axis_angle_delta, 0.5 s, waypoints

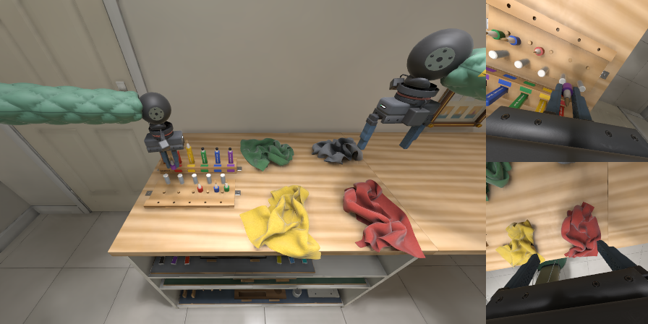R 537 -400 260, 0 0 -100, 0 -100 0, 110. L 642 236 115, 0 0 -100, -15 99 0, 20. Base. Camera 145 -4 532, 77 -2 -64, -3 -100 0

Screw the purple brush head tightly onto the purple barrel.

right position: 0.0 0.0 0.0; rotation: -0.16 -0.99 0.00 0.1
left position: 7.2 -15.9 7.7; rotation: -0.02 -0.01 1.00 24.3; gripper: 0.0
base: 0.0 0.0 0.0
